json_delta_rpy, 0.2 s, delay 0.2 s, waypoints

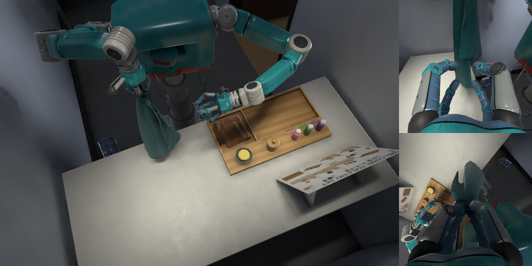R 411 -93 560, 1 1 -100, -100 -7 -1, 4, tips 0 -5 125, 8 0 123, 0 12 125, -9 0 124. L 412 96 375, 0 -97 -24, -70 -17 69, 40, tips 0 27 123, 27 0 123, 0 -26 123, -26 0 123. Base. Camera 993 62 1355, -44 1 -90, 16 99 -6

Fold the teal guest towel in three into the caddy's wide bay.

{"right": {"position": {"x": -0.1, "y": 0.3, "z": 0.5}, "rotation": {"roll": 0.0, "pitch": 0.0, "yaw": -0.1}, "grip": 0.00, "thumb": {"thumb_x": 0.0, "thumb_y": 21.0, "thumb_z": -14.0}, "index": {"index_x": -25.3, "index_y": 0.0, "index_z": -18.5}, "middle": {"middle_x": 0.0, "middle_y": -29.8, "middle_z": -20.2}, "ring": {"ring_x": 27.2, "ring_y": 0.0, "ring_z": -19.7}}, "left": {"position": {"x": -1.0, "y": 0.0, "z": 0.5}, "index": {"index_x": -0.1, "index_y": 0.0, "index_z": 0.0}, "middle": {"middle_x": 0.0, "middle_y": 0.1, "middle_z": 0.0}, "ring": {"ring_x": -0.7, "ring_y": 0.0, "ring_z": 0.3}}, "base": {"forward": -0.9, "left": 0.0, "turn_left": 0.0}}
